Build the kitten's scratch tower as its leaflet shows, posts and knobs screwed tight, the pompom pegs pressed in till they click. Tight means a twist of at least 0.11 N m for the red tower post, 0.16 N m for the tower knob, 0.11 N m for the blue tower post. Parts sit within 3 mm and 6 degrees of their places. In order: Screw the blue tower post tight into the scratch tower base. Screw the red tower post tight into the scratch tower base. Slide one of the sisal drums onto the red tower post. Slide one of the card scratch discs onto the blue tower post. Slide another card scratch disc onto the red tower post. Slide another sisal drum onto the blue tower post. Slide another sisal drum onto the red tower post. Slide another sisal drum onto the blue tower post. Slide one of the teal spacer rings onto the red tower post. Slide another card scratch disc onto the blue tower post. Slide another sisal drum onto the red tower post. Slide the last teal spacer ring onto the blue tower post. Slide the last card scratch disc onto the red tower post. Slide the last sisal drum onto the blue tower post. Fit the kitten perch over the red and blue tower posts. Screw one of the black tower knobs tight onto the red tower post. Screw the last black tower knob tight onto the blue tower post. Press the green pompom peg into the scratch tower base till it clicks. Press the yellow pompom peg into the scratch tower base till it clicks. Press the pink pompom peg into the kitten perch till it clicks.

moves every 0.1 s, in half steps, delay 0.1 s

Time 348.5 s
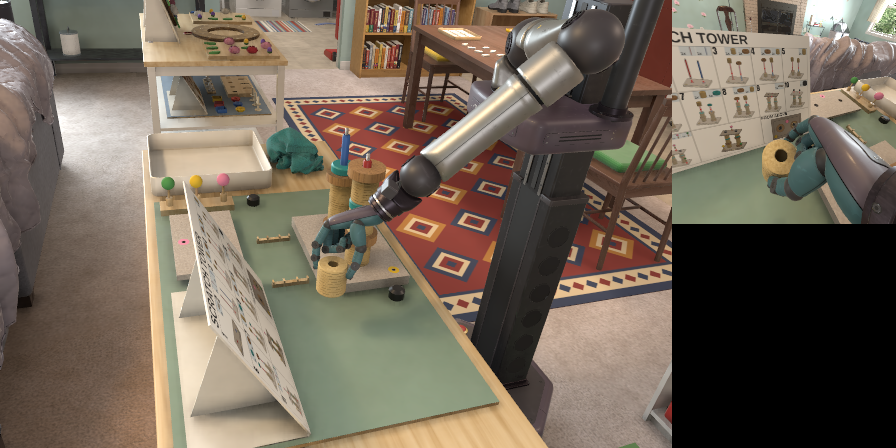C530 R509654469482588456407500538033t515514624i515580625m507544565r490541557l478541552e605548482

R501366502
R501368502
R500368506m500501499r500501499
R503370513
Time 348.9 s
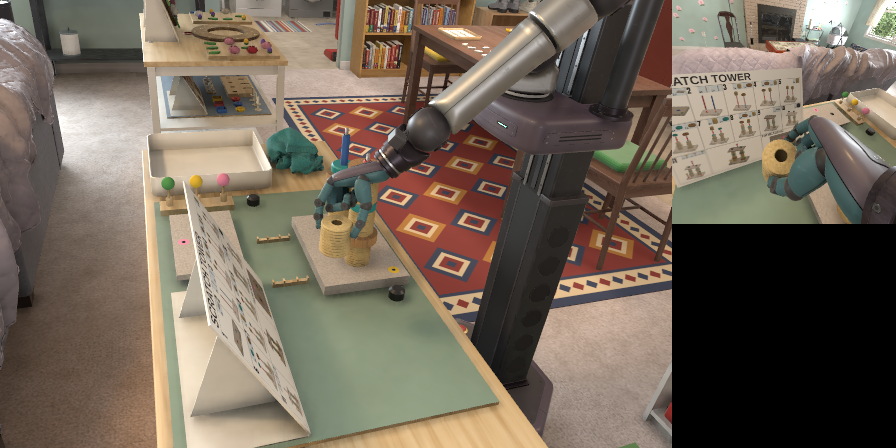C530 R509631469482588456407500538033t515514624i515580625m507545563r490542557l478542551e606527490

R504382540
R505400568500496500500
R505426599
R506448617500494500500
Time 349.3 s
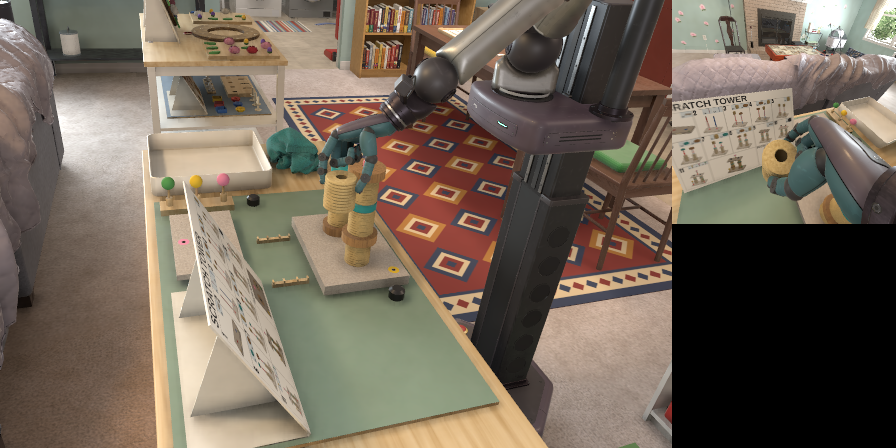C530 R510612476482588456407499537034t515514624i515580625m507545562r490542556l478542551e609510502

R508464626500494500500e476434583
R509470631500494500500e473438586
R509470631498494499500e473444592
R509470631498494499500e473446602
